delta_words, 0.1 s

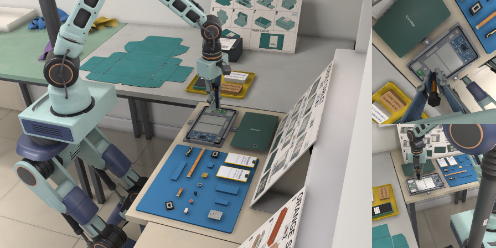R 39 788 1253, 0 100 1, -70 1 -71, 11. Base. Camera 1642, -4 57 82, 100 8 0

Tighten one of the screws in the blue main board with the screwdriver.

R left 1 near 20 ccw 28 close 5
